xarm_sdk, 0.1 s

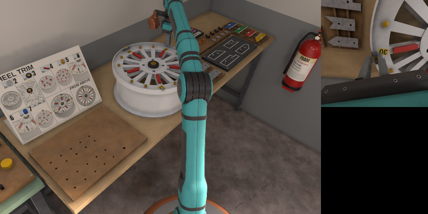R 745 -490 189, -1 0 -100, -42 91 1, 18. Base. Camera -105 459 919, 48 -53 -70, -69 -72 8
arm.set_servo_cartesian([744.9, -489.7, 189.4, 179.7, -0.4, -155.1])
arm.set_gripper_position(137)
base.move(0.0, 0.0, 0.0)

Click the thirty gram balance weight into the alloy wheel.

arm.set_servo_cartesian([744.7, -488.0, 181.7, 179.7, -0.4, -155.1])
arm.set_gripper_position(3)
base.move(-0.2, 0.1, 0.0)
